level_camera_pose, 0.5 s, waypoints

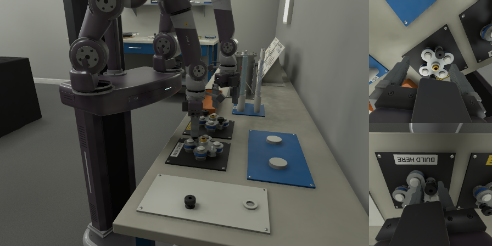R 40 385 887, 0 100 0, 4 0 100, 35. L 170 329 1051, 0 100 0, -85 0 -52, 94. Base. Camera 447, 0 37 93, 100 -1 0
R510596472500600500504500600035 L543582513500600500415500448094 B500500500

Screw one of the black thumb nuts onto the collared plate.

R510597472500600499586500551015
